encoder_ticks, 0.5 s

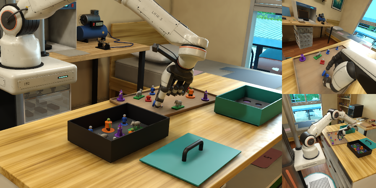R joints -21 56 67 -115 -103 106, 535 298 883, -29 -18 -94, -53 85 0, 17, tips 21 39 176, 28 93 178, 3 62 106, -14 57 94, -30 56 85. Torso joints 559. Base. Camera 1320 -712 1314, -63 72 -31, 74 67 6
1813,2687,2809,737,877,3256,17,21,39,176,28,93,178,3,62,106,-14,57,94,-30,56,85,559,0,0,2048

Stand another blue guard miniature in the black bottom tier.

1812,2693,2811,732,890,3245,17,21,39,177,29,93,178,0,62,106,-14,57,94,-30,56,85,559,0,0,2048
